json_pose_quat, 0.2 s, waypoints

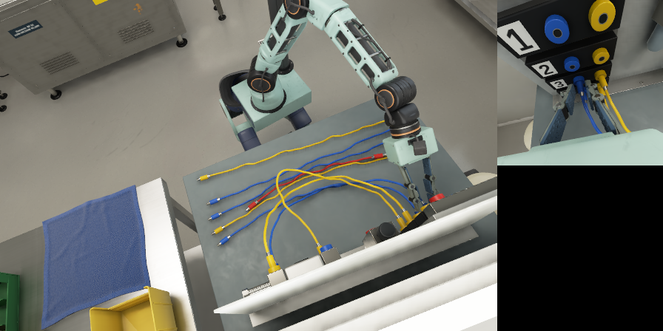R 709 110 141, 76 -10 -65, -13 -99 0, 25. Camera 803 -270 934, -47 5 -88, 45 87 -19
{"arm": {"position": [0.709, 0.110, 0.141], "rotation": [0.029, 0.905, -0.061, 0.419], "gripper": 0.025}}

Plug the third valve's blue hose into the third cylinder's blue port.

{"arm": {"position": [0.655, 0.115, 0.161], "rotation": [0.028, 0.905, -0.059, 0.420]}}
